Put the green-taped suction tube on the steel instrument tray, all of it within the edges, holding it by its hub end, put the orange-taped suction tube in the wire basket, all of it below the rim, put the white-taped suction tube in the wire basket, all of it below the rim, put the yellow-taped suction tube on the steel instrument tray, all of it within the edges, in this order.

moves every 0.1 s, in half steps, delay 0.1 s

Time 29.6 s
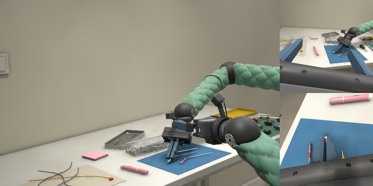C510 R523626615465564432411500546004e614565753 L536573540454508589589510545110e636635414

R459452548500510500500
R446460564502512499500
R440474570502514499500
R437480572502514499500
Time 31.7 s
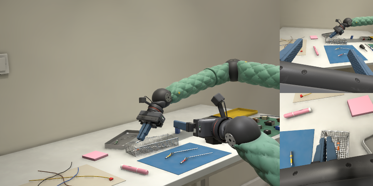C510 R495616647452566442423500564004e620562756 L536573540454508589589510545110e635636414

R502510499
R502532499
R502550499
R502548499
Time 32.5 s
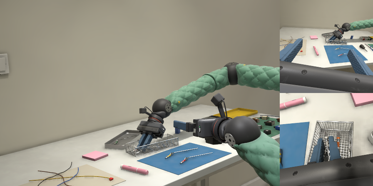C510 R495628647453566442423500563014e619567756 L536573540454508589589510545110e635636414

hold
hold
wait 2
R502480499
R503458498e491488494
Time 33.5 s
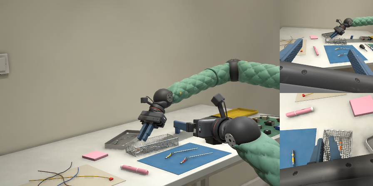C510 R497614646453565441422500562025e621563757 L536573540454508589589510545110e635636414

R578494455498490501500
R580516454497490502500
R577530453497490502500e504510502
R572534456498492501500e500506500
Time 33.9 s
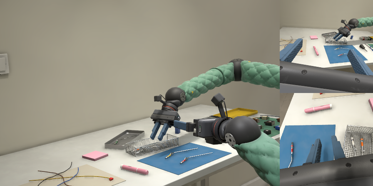C510 R513614636456564437418500557026e626563759 L536573540454508589589510545110e635636414

R555532467
R538526478498496501500
R520514490
hold
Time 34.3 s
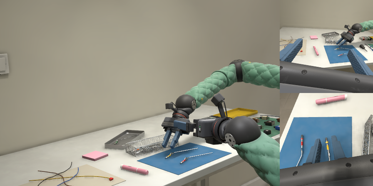C510 R523621630458563435416500554026e627564760 L536573540454508589589510545110e635636414

hold
hold
R503512498
R503528498499502498500
R502534499
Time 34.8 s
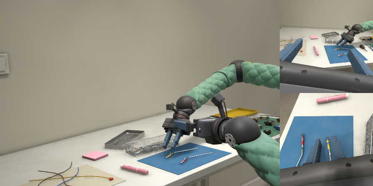C510 R523622630458563434416500554026e627565761 L536573540454508589589510545110e635636414

R502528499
R502512499
hold
hold
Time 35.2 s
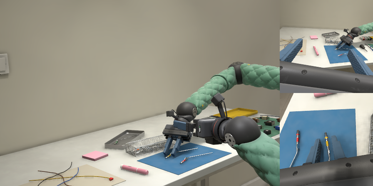C510 R523628630458563434416501554026e626567760 L536573540454508589589510545110e635636414

R502498499503500501474
R502498499
R502496499500500500500
hold
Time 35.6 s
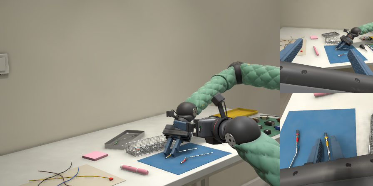C510 R523628630458563435416500554011e626567760 L536573540454508589589510545110e635636414

hold
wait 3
R503476498
R499454503500498500500
R478440521500494500500e495484496
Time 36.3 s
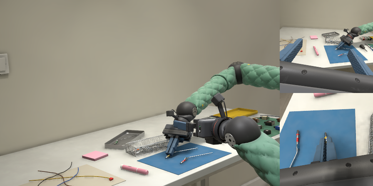C510 R523627630458563435416500555004e627567760 L536573540454508589589510545110e635636414

R453442542500490500500
R435456558500486500500
R429478567500482500500
R424486570500478500500
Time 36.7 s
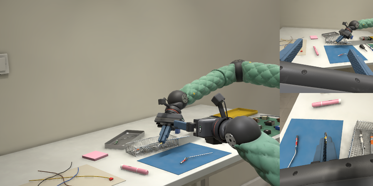C510 R515616638462563432413500549004e627565760 L536573540454508589589510545110e636635414

R424490570500476500500
R426494569501476502500
R426496569499478503500
R424500570501478502500
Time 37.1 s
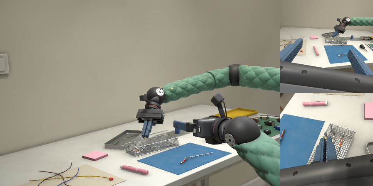C510 R498615653475563427406501533004e621569757 L536573540454508589589510545110e636635414

R424502570500478500500e430512455
R425508568500480500500
R428512565501484502500
R446520549501488502500
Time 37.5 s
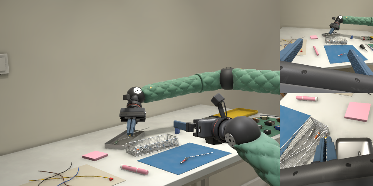C510 R482616669487562423402501518004e610572750 L536574540454508589589510545110e635636414

R468526532503492501500
R487516513
hold
hold
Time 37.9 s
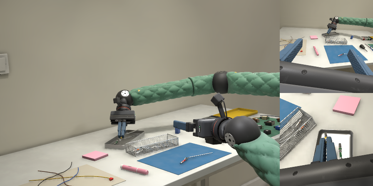C510 R474621677491563423401500511004e603575745 L536573540454508589589510545110e635636414

R502498496500500500500
R501500497 L502498499
R502512499
R502524499
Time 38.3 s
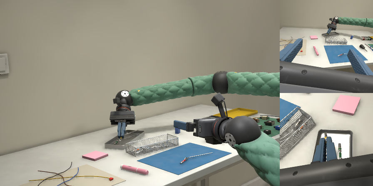C510 R474621676491563423401500511004e603575744 L536573540454508589589510545110e635636414

R502530499
R502524499500500500510
R502512499500500500509
hold
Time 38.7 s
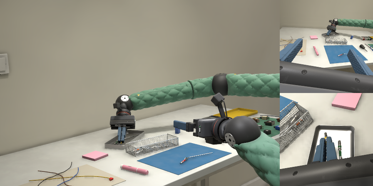C510 R474627676492563423401500511004e602578744 L536573540454508589589510545110e635636414

hold
hold
hold
R502474499
R503448501501500502540
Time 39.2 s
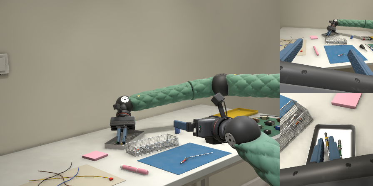C510 R474628676492563423401500511013e602578744 L536573540454508589589510545110e635636414

R504416509501500502540e490468495
R506398520500500500540e496460498
R506394539500500500540
R509408554500500500519
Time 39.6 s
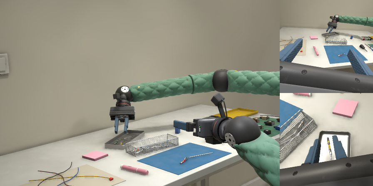C510 R474613679491563423401500511041e604572745 L536573540454508589589510545110e635635414

R508426552
R504446540
R503470519
hold
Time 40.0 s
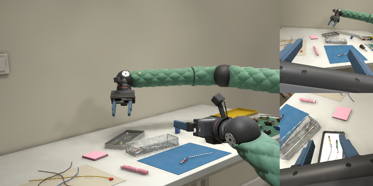C510 R475598689491563423401500511060e606567747 L536573540454508589589510545110e635636414

hold
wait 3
R503494498
hold
hold
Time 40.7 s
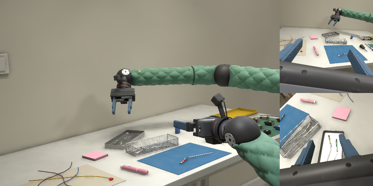C510 R475597690491563423401500511060e606567747 L536573540454508589589510545110e635636414

hold
hold
hold
hold
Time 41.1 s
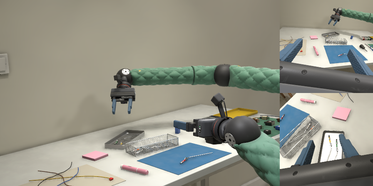C510 R475596690491563423401500511060e606567747 L536573540454508589589510545110e635636414

hold
hold
hold
hold
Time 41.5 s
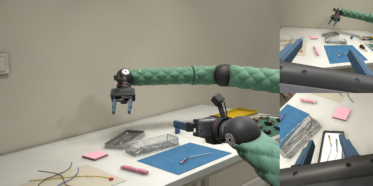C510 R475596690491563423401500511060e606567747 L536573540454508589589510545110e635636414

done
